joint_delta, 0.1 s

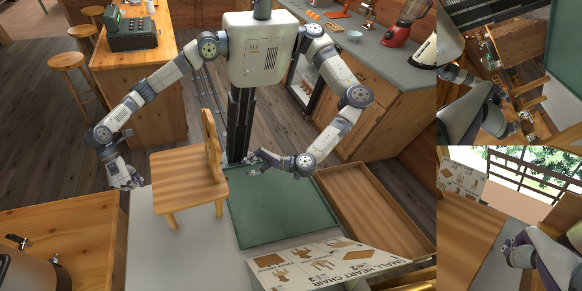R joints 9 61 9 74 90 -72 -23, 504 -548 239, -4 35 -94, 99 13 1, 0, tips 35 66 102, 21 42 63, 5 40 64, -10 38 59, -22 37 55. L joints 72 16 -102 69 -18 61 -4, 479 -128 224, 12 -93 -35, 99 12 0, 28, tips 14 -17 124, 15 -77 125, 6 -43 74, -10 -39 64, -21 -39 59. Torso joints 819. Base. Camera 937 -315 916, -65 10 -76, 16 99 -1

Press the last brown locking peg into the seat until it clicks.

R440530566533527476514500t500500499i500500501m500500500r501500500l500501500 L512553498571495487509501t501500500i500500500m500500501r500500501l500500500 B500500500
